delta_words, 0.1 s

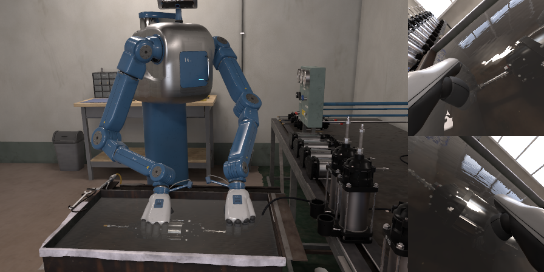R -165 710 1144, 2 100 -4, -9 -3 -100, 62, tips 24 22 177, 31 105 178, 6 106 178, -17 107 173, -39 122 155. L 95 686 1120, 0 100 1, 1 -1 100, 10, tips 20 -50 176, 34 -82 178, 8 -81 178, -14 -61 79, -31 -59 72. Camera 749, -1 24 97, 100 2 0

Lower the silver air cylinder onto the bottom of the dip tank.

R left 2 down 4 near 1 cw 1 tipright 1 close 15t500532494i499482496m500489497r500496499l500500500 L right 4 down 9 away 1 tipaway 0 close 10t504472490i497513495m499515493r499500500l501500500
